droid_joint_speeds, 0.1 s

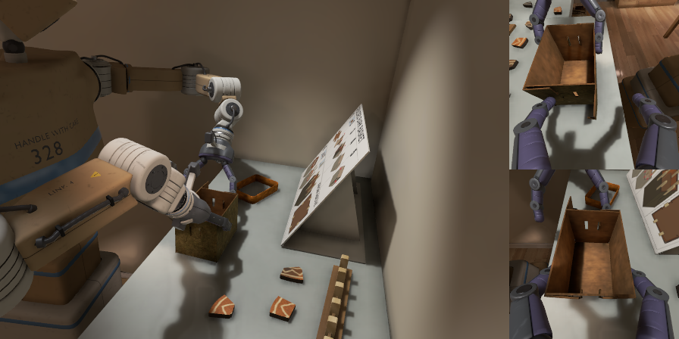R joints 80 37 -71 106 -59 1 167, 429 -55 75, 14 69 -71, 98 -20 1, 91, tips 0 -58 146, 0 49 147. L joints 90 36 -85 96 -57 25 147, 404 68 74, -12 -70 -71, -98 17 0, 119, tips 0 67 146, 0 -68 146. Torso joints 390. Base. Camera 576 -675 495, -6 91 -41, 99 9 6

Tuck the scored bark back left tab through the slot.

[0.00, 0.00, 0.00, 0.00, 0.00, 0.00, 0.00, 0.40, 0.000, 0.000, 0.000, 0.000, 0.000, 0.000, 0.06, -0.04, -0.06, -0.29, -0.06, 0.17, -0.20, 0.11, 0.000, 0.000, 0.000, 0.000, 0.000, 0.000, 0.000, 0.000, 0.000, 0.00]
